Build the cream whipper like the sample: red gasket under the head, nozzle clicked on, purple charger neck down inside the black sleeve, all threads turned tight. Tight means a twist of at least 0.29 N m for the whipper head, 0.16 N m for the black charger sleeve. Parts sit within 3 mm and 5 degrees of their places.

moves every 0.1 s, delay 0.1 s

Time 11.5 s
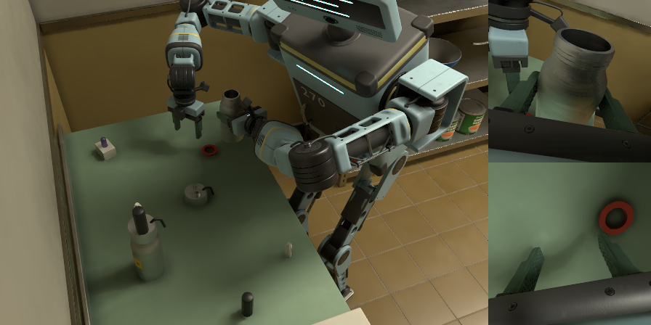C545 R458757549500600500586500450074e463686625 L492732545444523579582500558075e543683436

R504489498 L507500442500489500500
R510478496 L504501442500489500500
R519467491 L500501442500489500500
R527468487 L497501442500488500500
R530495486 L493500441500488500500e535498476
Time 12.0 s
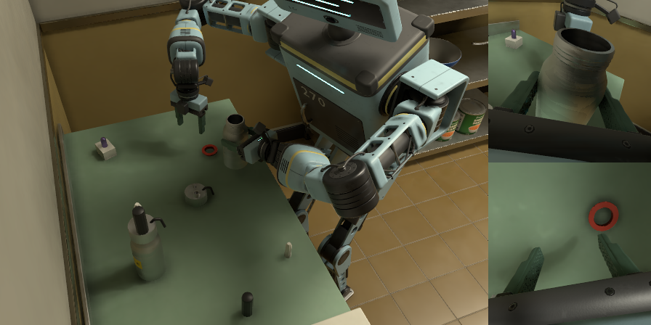C545 R462749547500600500586500450074e463684624 L495732514429523566568500573075e561681416

R528525488 L489501442500489500500e533499480
R522534491 L483501443500489500500e530501483
R514526494 L480500444500488501500e526503487
R507514497 L478500445500488501500e520502491
R502505499 L477499446500489500500e517502493
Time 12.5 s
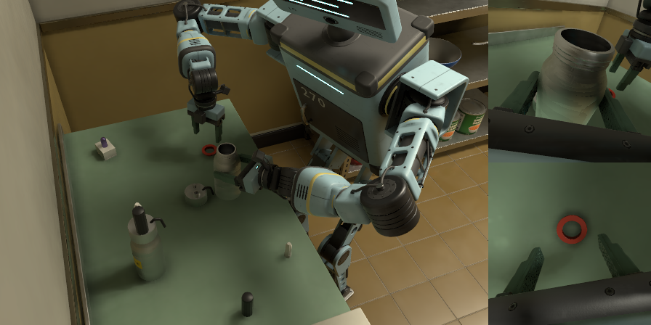C545 R475756541500600500586500450074e459689616 L488732483416523549551500586075e578681405

L477502447500489500500e513504495
L479506452500489500500e507508498
L485515466500492501500e503515500
L492524482
L497527493
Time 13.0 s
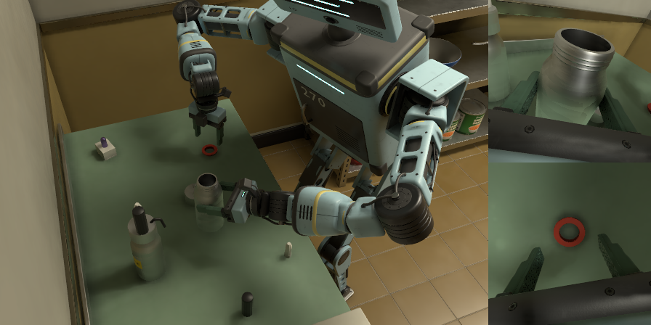C545 R475757541500600500586500450074e459689616 L477735457408523533534500594075e584685403

L500523498
L501517500
L501511501
L500505501
hold
